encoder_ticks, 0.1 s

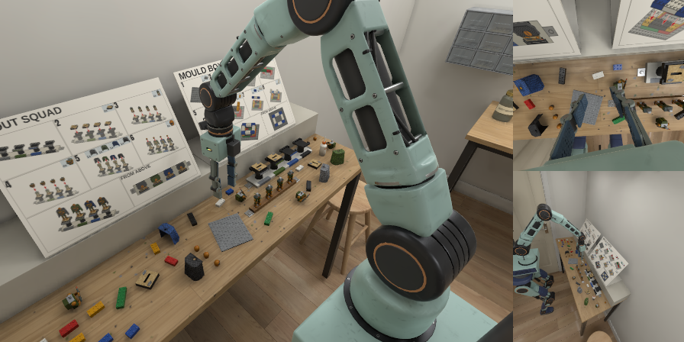R joints 3 32 4 102 -3 46 -14, 524 4 99, 0 0 -100, 28 -96 0, 54. Torso joints 385. Base. Camera -9 336 635, 60 -51 -61, -64 -77 1
2080,2411,2095,3211,2015,2571,1894,54,385,0,0,2048

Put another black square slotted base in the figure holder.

2018,2401,2115,3244,2008,2548,1933,54,385,0,0,2048
